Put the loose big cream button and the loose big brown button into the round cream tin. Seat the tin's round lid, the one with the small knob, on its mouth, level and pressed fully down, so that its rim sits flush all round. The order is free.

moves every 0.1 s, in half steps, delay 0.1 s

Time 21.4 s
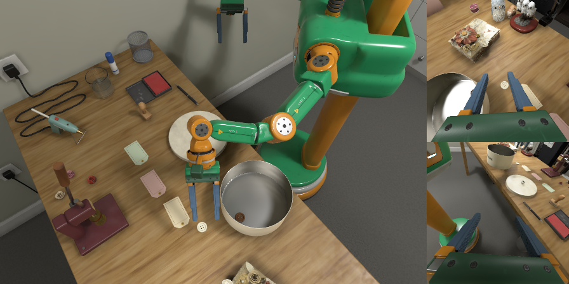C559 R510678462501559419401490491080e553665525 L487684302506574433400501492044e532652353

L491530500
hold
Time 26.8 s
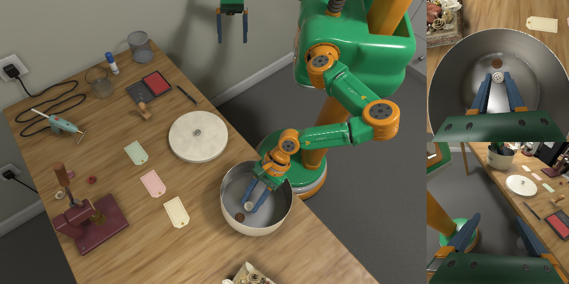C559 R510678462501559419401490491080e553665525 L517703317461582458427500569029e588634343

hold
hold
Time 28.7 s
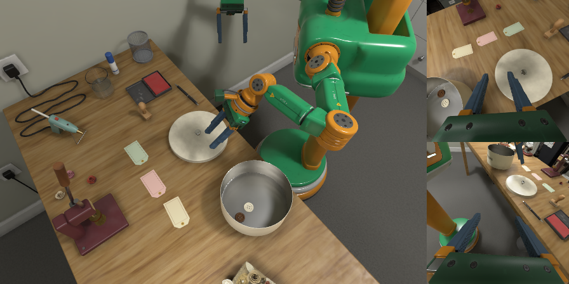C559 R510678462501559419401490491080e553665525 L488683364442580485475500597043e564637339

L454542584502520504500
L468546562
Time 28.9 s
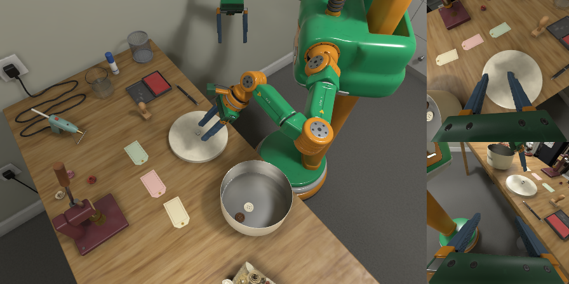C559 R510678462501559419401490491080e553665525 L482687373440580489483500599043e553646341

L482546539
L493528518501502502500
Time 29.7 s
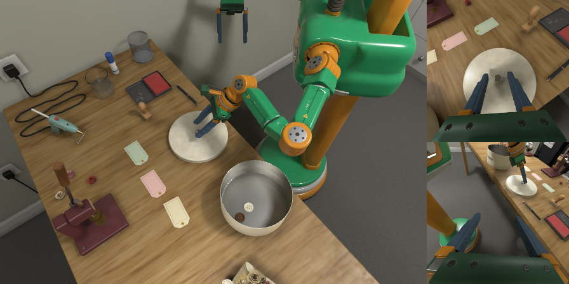C559 R510678462501559419401490491080e553665525 L478697380439579492486500599043e545656345

L503522501
hold
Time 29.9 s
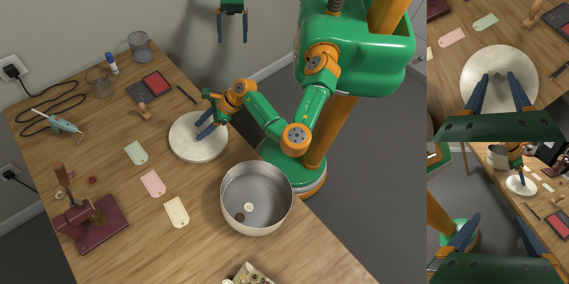C559 R510678462501559419401490491080e553665525 L479701381439579492486500599043e546657345

L503502501
hold
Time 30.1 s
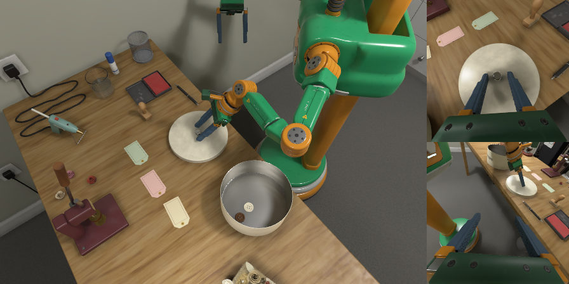C559 R510678462501559419401490491080e553665525 L479702381439579492486500599043e546657345

hold
L502500499500500500460
L502500499500500500460
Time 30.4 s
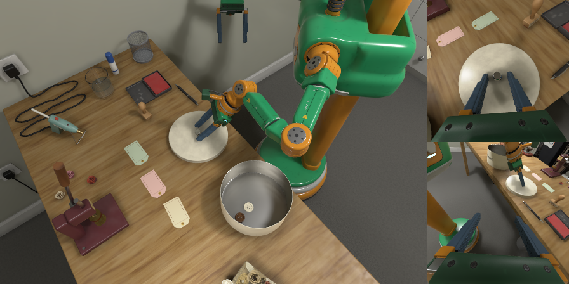C559 R510678462501559419401490491080e553665525 L479702381439579492486500599040e546657345

L502500499500500500471
hold
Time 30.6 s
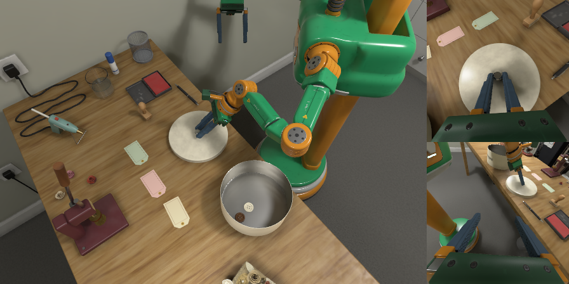C559 R510678462501559419401490491080e553665525 L479702381439579492486500599020e546657345

L502486499
L503462497
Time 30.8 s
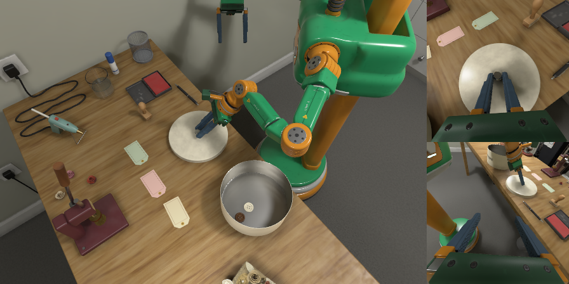C559 R510678462501559419401490491080e553665525 L479702381439579492486500599020e546657345

L509438490500496500500
L517420479498490501500
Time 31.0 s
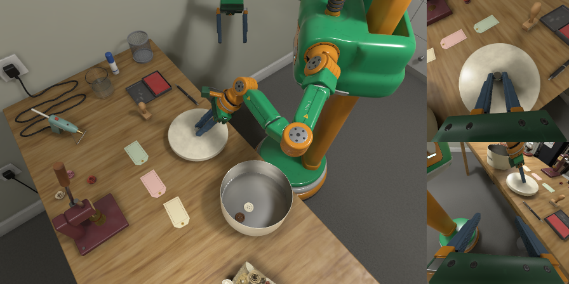C559 R510678462501559419401490491080e553665525 L479697380440579492486500599020e546655345

L528418464498484501500
L536426447501478502500
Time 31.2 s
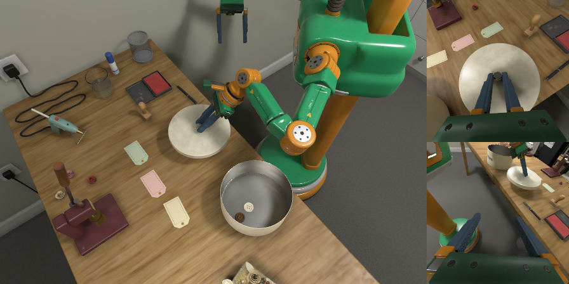C559 R510678462501559419401490491080e553665525 L481688377440579489482500598020e546653344

L544440430500474500500
L548456420497472499500
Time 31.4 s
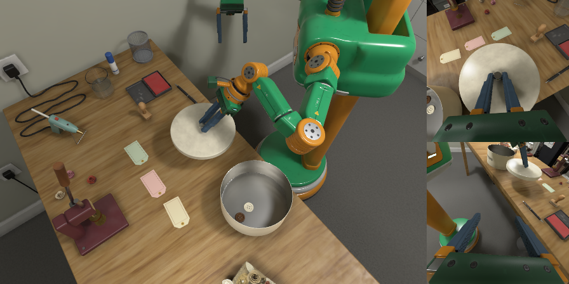C559 R510678462501559419401490491080e553665525 L485680371441579484473499596020e550648342

L552468416498470501500e577450486
L555480412500468500500
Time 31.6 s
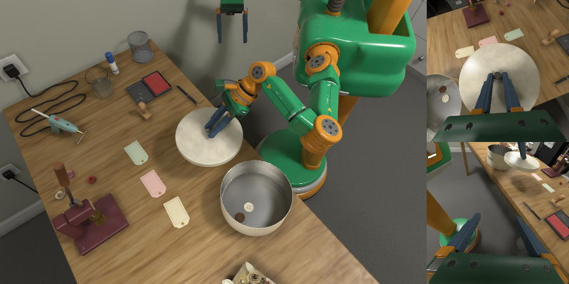C559 R510678462501559419401490491080e553665525 L490676362443579478464500593020e557642340

L557488411499468498500
L562496413499468498500
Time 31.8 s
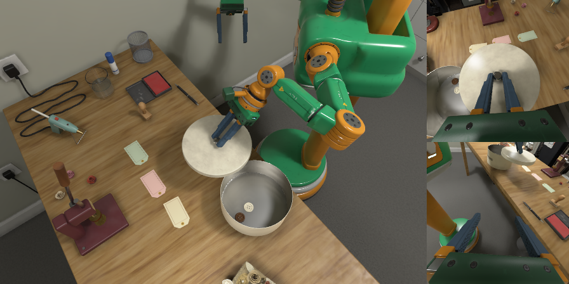C559 R510678462501559419401490491080e553665525 L496674353446579472453499588020e567637339

L564500417500470500500
L568502417497470499500
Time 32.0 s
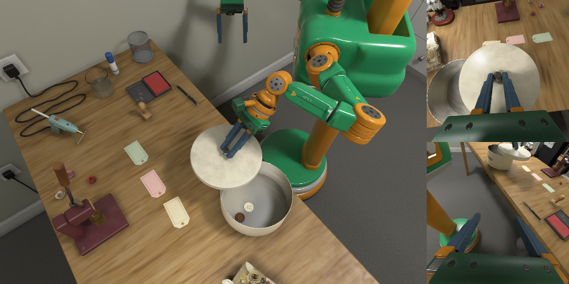C559 R510678462501559419401490491080e553665525 L503673343449579466443499582020e577633341

L570504421497472499500
L567506424499476498500
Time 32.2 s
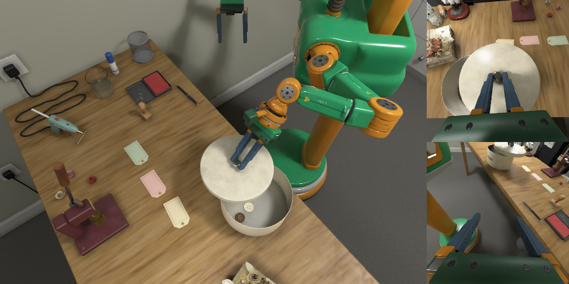C559 R510678462501559419401490491080e553665525 L510674334453579460435499576020e586631343

L556508434499482498500e548508520
L542510451
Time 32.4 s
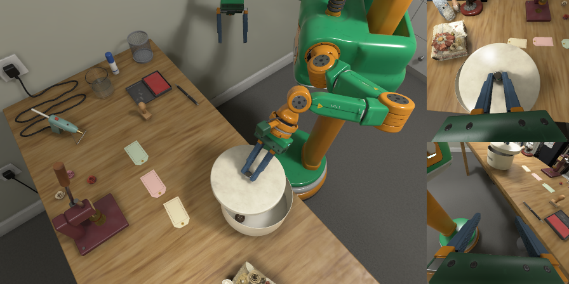C559 R510678462501559419401490491080e553665525 L517675327456579457429499571020e593631346

L526510471
L512504488
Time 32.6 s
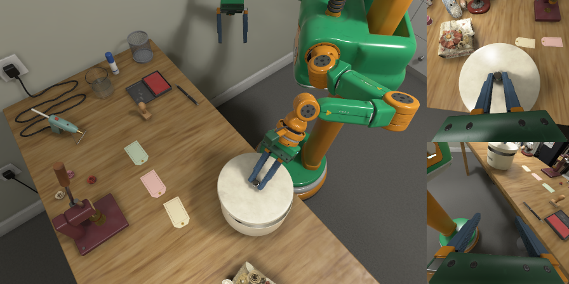C559 R510678462501559419401490491080e553665525 L520676322457579456428499569020e597632348

hold
hold
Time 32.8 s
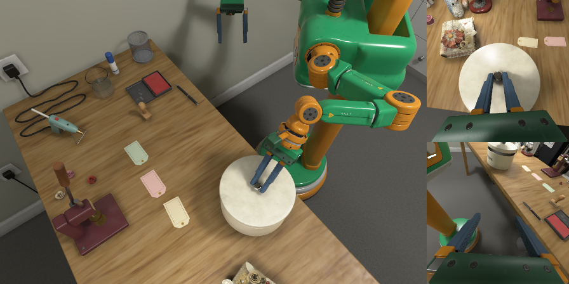C559 R510678462501559419401490491080e553665525 L521676321458579456428500569020e598632349

L503498501
hold
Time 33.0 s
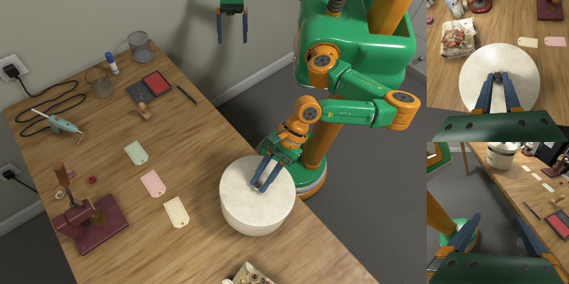C559 R510678462501559419401490491080e553665525 L521676321458579456428500569020e598632349

L503500501
L503506503
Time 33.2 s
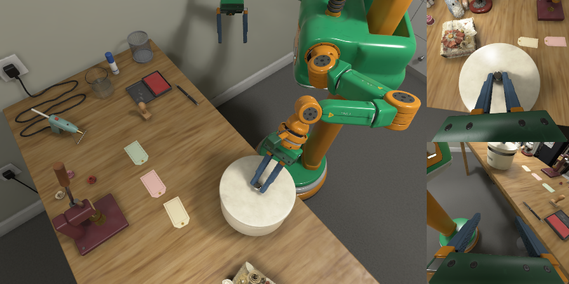C559 R510678462501559419401490491080e553665525 L521676321458579456428500569020e598632349

L502510504
L502514504
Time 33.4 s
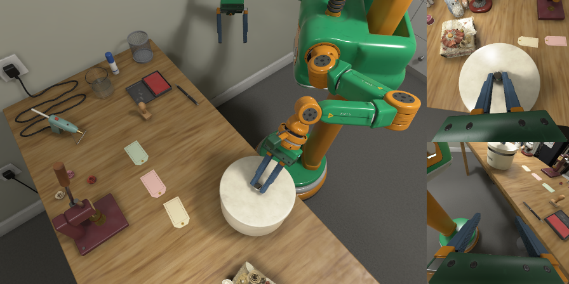C559 R510678462501559419401490491080e553665525 L521677321458579456428500569020e598632349

L503514501
L503514501
